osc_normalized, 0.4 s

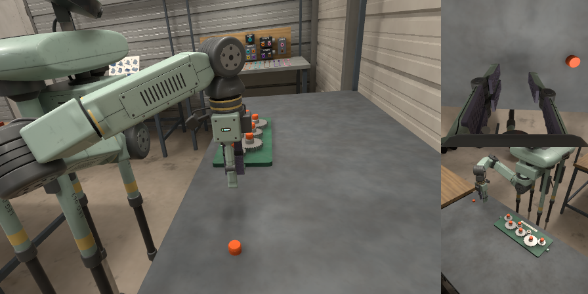R 555 -147 97, 0 1 -100, 4 -100 -1, 42. Base. Camera 639 -640 387, -19 89 -41, 98 16 -11

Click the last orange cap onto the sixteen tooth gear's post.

[0.044, -0.581, -0.096, -0.005, 0.004, -0.048, 0.30, 0.000, 0.000, 0.000]
